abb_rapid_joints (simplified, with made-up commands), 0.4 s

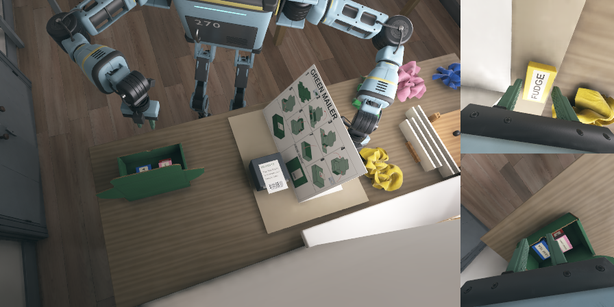R joints 105 42 -80 105 81 -94 58, 503 -198 177, 7 -1 -100, -6 100 -2, 34. L joints 94 85 -95 97 76 -56 42, 428 563 37, 20 8 -98, -41 91 0, 56. Torso joints 436. Base. Camera 919 101 1095, -37 1 -93, -15 99 7
T_ROB_R: MoveAbsJ [104.7,42.2,-79.8,105.4,81.0,-94.5,58.3], v10, fine, tool0;
T_ROB_R: g_MoveTo 34.1;
T_ROB_L: MoveAbsJ [94.2,85.1,-95.4,97.4,76.2,-56.3,41.7], v10, fine, tool0;
T_ROB_L: g_MoveTo 56.2;
Set_torso [435.7];
Set_base [0.0,0.0,0.0];

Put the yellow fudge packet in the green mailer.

T_ROB_R: MoveAbsJ [104.7,42.2,-79.8,105.4,80.9,-94.5,58.4], v10, fine, tool0;
T_ROB_L: MoveAbsJ [93.6,84.8,-95.6,97.0,76.0,-55.5,41.8], v20, fine, tool0;
T_ROB_L: g_MoveTo 53.2;
Set_base [0.0,0.1,0.0];
